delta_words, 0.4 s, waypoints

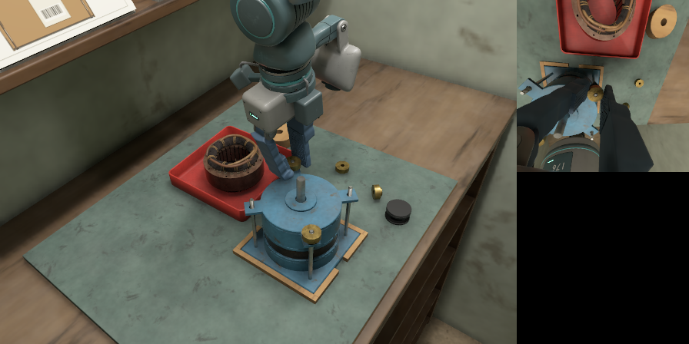R 34 424 502, 10 99 10, 75 -14 65, 23. Camera 545, -4 66 75, 100 6 0

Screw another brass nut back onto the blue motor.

R right 2 down 1 near 5 cw 29 close 23
